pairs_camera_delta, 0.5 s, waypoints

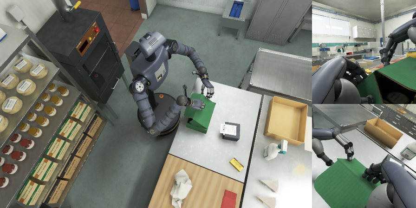R 302 1 1419, 13 19 97, 99 2 -14, 70, tips 15 4 125, 21 89 126, 4 89 125, -12 90 121, -28 92 108. L 385 -60 1480, -17 97 19, -46 -25 85, 37, tips 14 -22 124, 21 -74 125, 4 -74 125, -12 -73 122, -28 -71 109. Base. Camera 1483, -11 -44 -89

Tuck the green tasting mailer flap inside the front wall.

R: position x=+1 y=+2 z=+5 rotation rx=+0.0 ry=+0.9 rz=-0.5 grip=-7 thumb thumb_x=+0 thumb_y=+7 thumb_z=+0 index index_x=+0 index_y=-2 index_z=+0 middle middle_x=+0 middle_y=-2 middle_z=+0 ring ring_x=+0 ring_y=-5 ring_z=+0 little little_x=+0 little_y=-5 little_z=+1 | L: position x=+88 y=+1 z=-8 rotation rx=+13.6 ry=-11.4 rz=+4.9 grip=+7 thumb thumb_x=+1 thumb_y=+5 thumb_z=+0 index index_x=+0 index_y=-2 index_z=+0 middle middle_x=+0 middle_y=-1 middle_z=+0 ring ring_x=+0 ring_y=-4 ring_z=+0 little little_x=+0 little_y=-7 little_z=+0 | base forward=+0 left=+0 turn_left=+0.0
